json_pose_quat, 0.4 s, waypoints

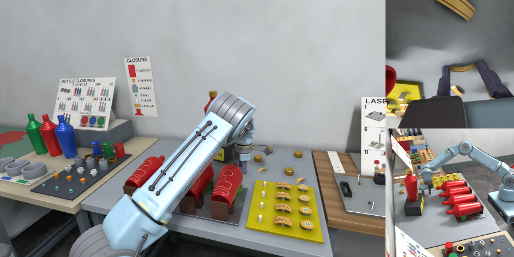R 654 -187 4, 0 -1 -100, 93 37 0, 46. Base. Camera -189 -294 500, 88 33 -34, 32 -94 -8
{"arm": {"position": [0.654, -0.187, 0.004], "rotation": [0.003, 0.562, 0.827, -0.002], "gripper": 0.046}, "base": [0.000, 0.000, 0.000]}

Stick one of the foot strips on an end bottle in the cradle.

{"arm": {"position": [0.655, -0.187, -0.002], "rotation": [-0.001, 0.562, 0.827, -0.003], "gripper": 0.036}}
